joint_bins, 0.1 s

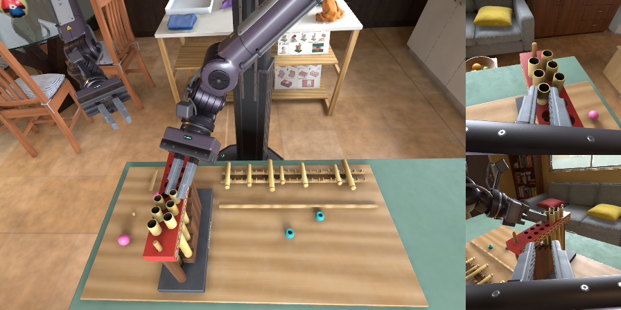R joints 72 60 -122 99 29 21 -110, 528 -116 289, 49 85 -17, 86 -50 -1, 23. L joints 92 21 -132 94 -20 -57 -33, 632 85 245, 87 1 -49, 1 -100 0, 15. Torso joints 912. Base. Camera 831 310 662, -59 -28 -76, -37 93 -5

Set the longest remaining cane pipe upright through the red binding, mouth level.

128 128 128 128 128 128 128 52 128 128 128 128 128 128 128 70 128 128 128 128
